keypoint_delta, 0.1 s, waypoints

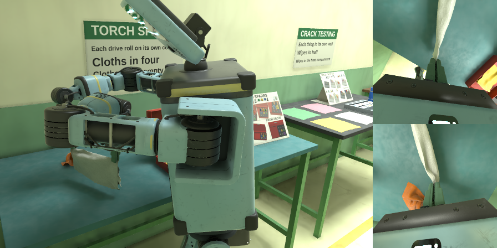R -450 498 1131, 15 99 -6, -52 3 -85, 3. L -251 497 1017, -11 99 11, 53 -3 85, 2. Base. Camera 665, 1 32 95, 100 -4 0

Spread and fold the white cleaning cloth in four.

R507533511508499515503502507 L505534509510498513505501505 B500500500
